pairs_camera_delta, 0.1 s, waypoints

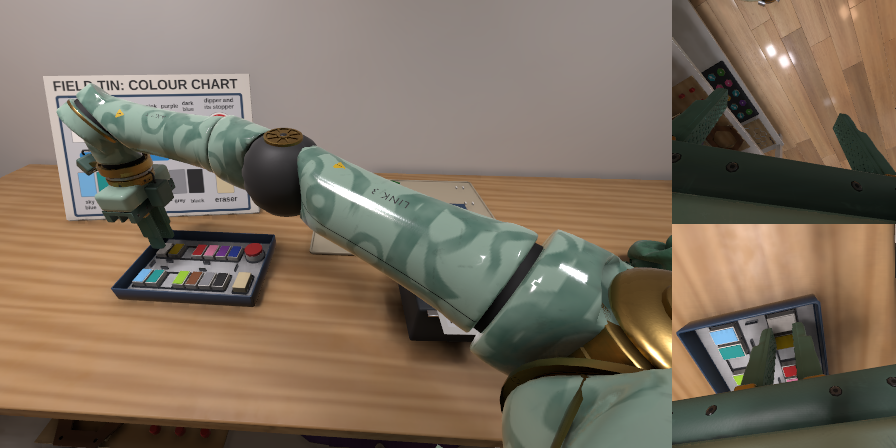R -321 24 504, -1 80 61, 7 -60 79, 19. L -340 322 11, 2 80 60, -69 44 -57, 110. Base. Head -46 37. Camera 368, 0 -79 -61

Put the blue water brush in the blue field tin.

R: position x=+25 y=-16 z=-4 rotation rx=+0.1 ry=+0.3 rz=+0.3 | L: position x=+0 y=+0 z=-1 | base forward=+0 left=+0 turn_left=+0.1 | head pan=+0.5 tilt=+0.0
